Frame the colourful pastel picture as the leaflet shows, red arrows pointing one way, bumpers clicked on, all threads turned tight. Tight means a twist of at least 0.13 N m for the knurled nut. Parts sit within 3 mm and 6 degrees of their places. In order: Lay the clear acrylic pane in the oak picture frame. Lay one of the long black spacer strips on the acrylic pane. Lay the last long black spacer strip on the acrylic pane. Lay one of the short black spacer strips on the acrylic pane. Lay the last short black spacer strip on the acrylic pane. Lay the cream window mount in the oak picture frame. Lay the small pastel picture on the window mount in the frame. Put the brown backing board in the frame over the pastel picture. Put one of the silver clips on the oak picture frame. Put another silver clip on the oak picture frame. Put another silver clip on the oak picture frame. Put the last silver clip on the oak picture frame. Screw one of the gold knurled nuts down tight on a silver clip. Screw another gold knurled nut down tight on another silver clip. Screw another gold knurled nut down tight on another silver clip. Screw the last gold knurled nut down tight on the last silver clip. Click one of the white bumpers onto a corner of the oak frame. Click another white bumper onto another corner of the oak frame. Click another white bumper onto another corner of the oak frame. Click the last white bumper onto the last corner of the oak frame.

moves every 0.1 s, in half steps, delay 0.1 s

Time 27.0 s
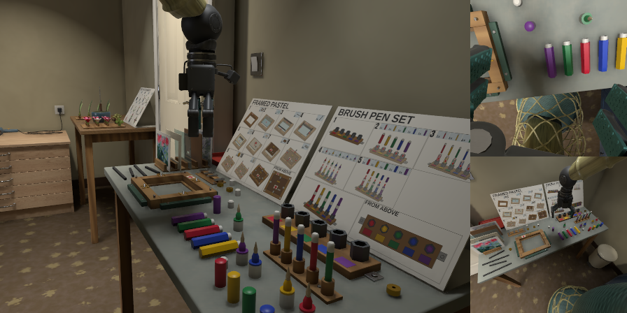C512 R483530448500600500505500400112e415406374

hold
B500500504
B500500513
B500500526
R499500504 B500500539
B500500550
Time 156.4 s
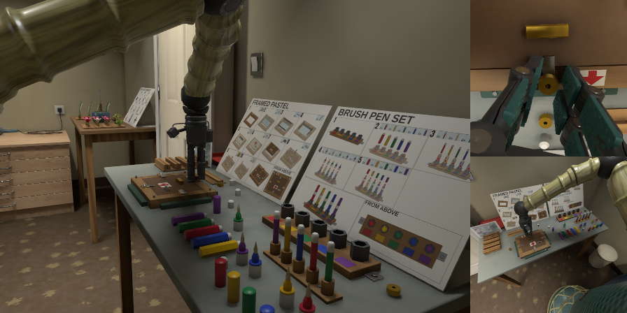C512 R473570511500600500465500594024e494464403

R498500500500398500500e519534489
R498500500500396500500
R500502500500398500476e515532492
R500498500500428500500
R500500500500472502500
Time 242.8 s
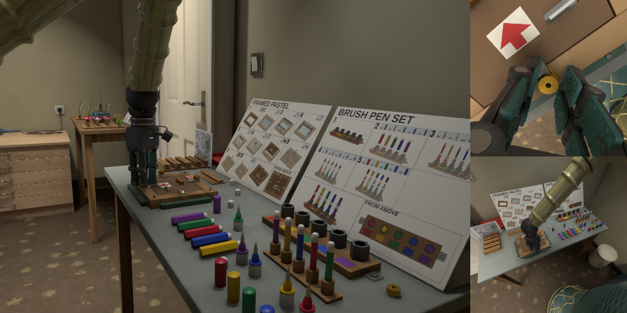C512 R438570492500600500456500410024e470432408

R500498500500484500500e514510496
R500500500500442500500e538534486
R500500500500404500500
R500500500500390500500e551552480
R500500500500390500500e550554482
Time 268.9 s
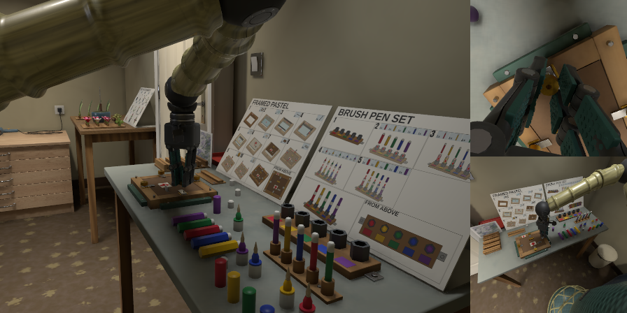C512 R468566478500600500402500520016e504470370

R500514500500456500500e508522499
R498510500500470500500e506514499
R498508500500484500500
R498508500
R500506500
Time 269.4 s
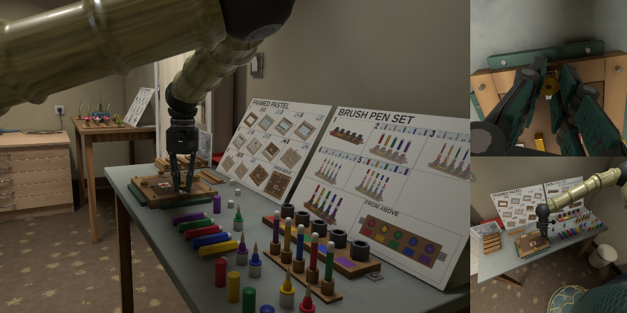C512 R468569478500600500400500495016e505474371

R500506500
hold
hold
R498502502500542500500
R498502502500584500500e495484505
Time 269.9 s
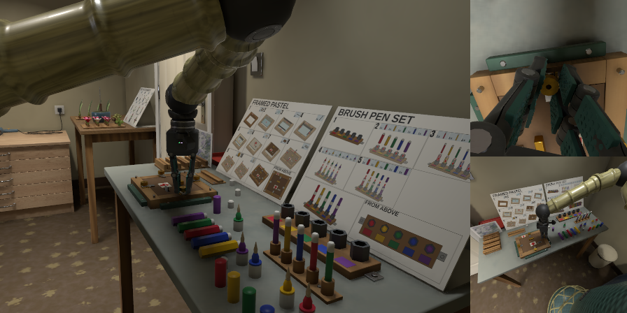C512 R468570478499600500400499508016e504473371

R498502502500600498500
R500502502500602500500e491480507
R500502502500602500500e493482505
R500502502500600498500
R500502502500600500500e489476508
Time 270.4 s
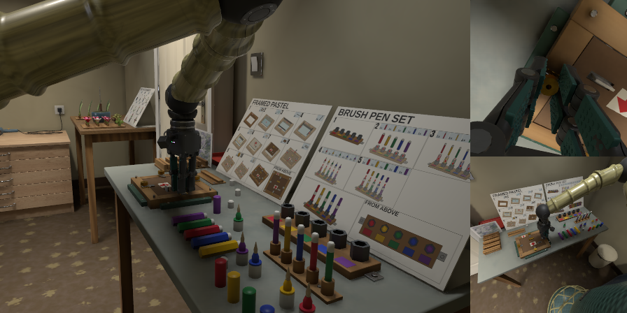C512 R468570478500600500449500586016e502467373

R500502502500602500500e491480506
R500502502500602498500
R500502502500604500500e487472508
R500502500500606500500e487476508
R500502500500606500500
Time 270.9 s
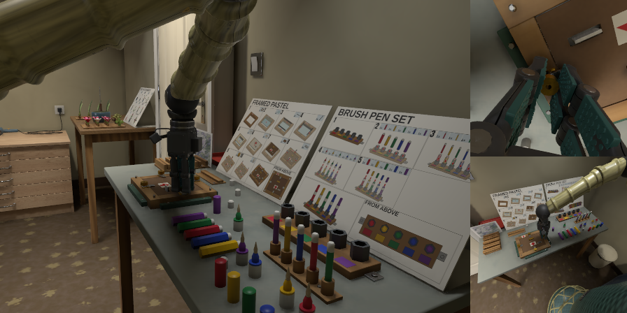C512 R468570478500600501543500590016e499460375

R500502500500604500500e482468515
R502502498500606500500e482470513
R502502498500606500500e480466513
R500502498498604500500
R500502498498604500500e475464518
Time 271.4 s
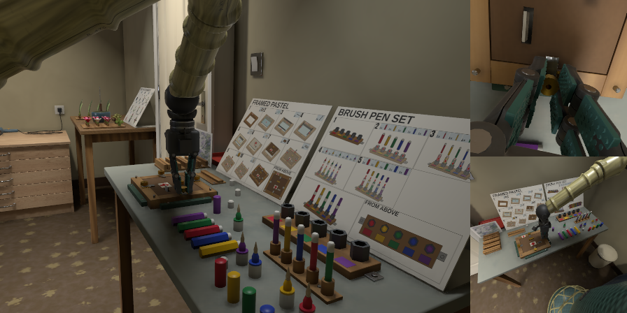C512 R468570479500600501599500513016e493450379

R500502498498606500500
R500502498498606500500e471460521
R500502498498608500500
R498502500500610500500e462454528
R498500500500610500500
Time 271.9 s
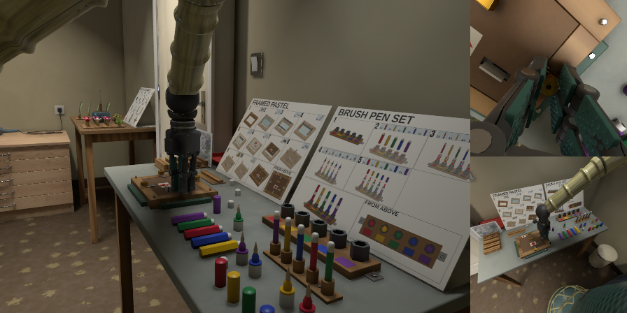C512 R468570478500600500562500421016e484438385

R498500500500610500500e451452536
R498500500498614500500
R498500500498614500500e440450544
R496500501500610500510
R498500500500574500508e454468531
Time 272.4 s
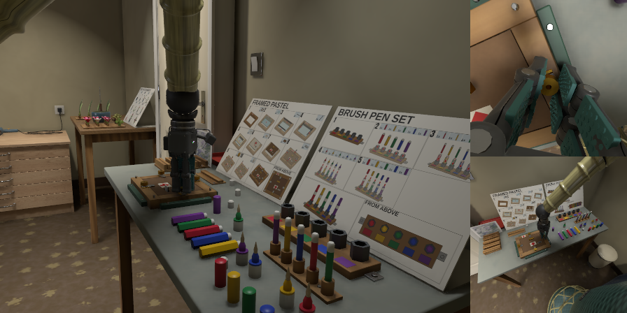C512 R468570478500600501460500408021e469425396

R498500500498528498500
hold
R502500500500496500500
R500498500500460500500e529518479
R498498500500416500500
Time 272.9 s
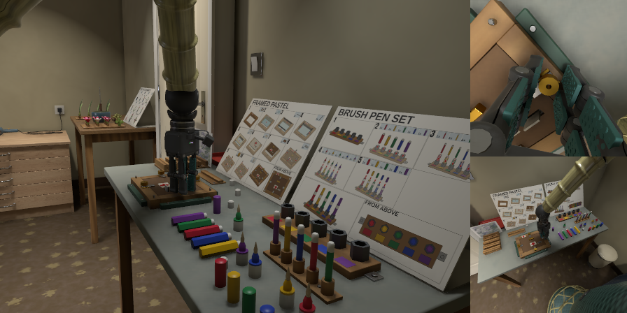C512 R468570479500600500460500408024e469425396

R502502500500392500500e564550456
R500502500500386500500
R500500500500390500500e555552461
R498498500500392500500
R500500500500392500500e546550470
